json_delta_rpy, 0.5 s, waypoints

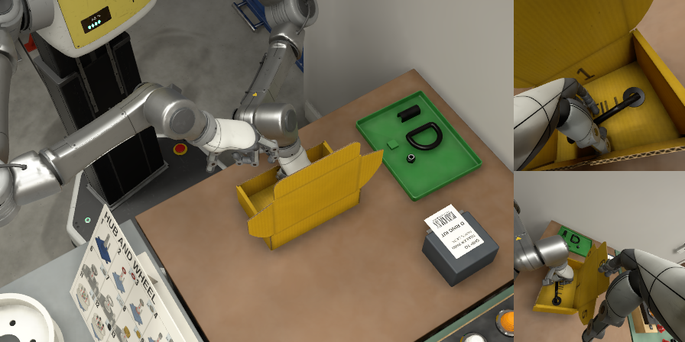R 565 -31 327, 0 0 -100, 55 84 0, 104, tips 9 -10 133, 26 112 135, 7 113 135, -11 43 72. L 554 115 12, -24 -1 -97, -97 -3 24, 14, tips 16 -31 122, 17 -75 123, 7 -47 79, -11 -44 70. Base. Camera 1267 -539 1646, -42 33 -85, 68 73 -5

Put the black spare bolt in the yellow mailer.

{"right": {"position": {"x": -0.1, "y": -0.1, "z": 0.1}, "rotation": {"roll": 0.0, "pitch": -0.1, "yaw": 0.0}, "thumb": {"thumb_x": -0.3, "thumb_y": -0.1, "thumb_z": 0.2}, "index": {"index_x": 0.0, "index_y": 0.3, "index_z": 0.1}, "middle": {"middle_x": -0.5, "middle_y": -0.2, "middle_z": -0.2}}, "left": {"position": {"x": -0.3, "y": 0.0, "z": 0.2}, "grip": 0.13, "thumb": {"thumb_x": 0.0, "thumb_y": 0.9, "thumb_z": -0.2}, "index": {"index_x": 0.5, "index_y": 3.6, "index_z": -0.2}, "middle": {"middle_x": 0.0, "middle_y": -0.2, "middle_z": 1.4}, "ring": {"ring_x": 0.0, "ring_y": 0.3, "ring_z": 1.9}}}
